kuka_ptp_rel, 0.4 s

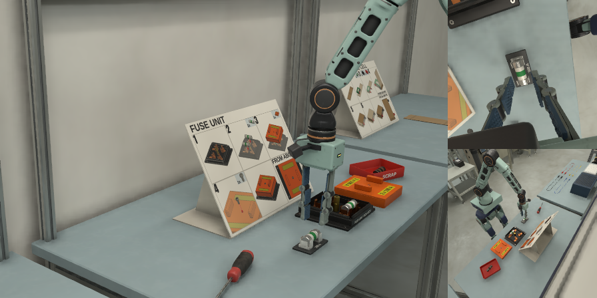R joints -17 31 6 122 -6 27 118, 409 151 87, 1 0 -100, -100 2 -1, 36. Torso joints 443. Base. Camera -148 1289 610, 56 -78 -29, -81 -59 2

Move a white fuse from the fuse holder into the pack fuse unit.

PTP_REL {A1 -0.13, A2 1.30, A3 -0.19, A4 -0.31, A5 -0.28, A6 -0.95, A7 -0.28}
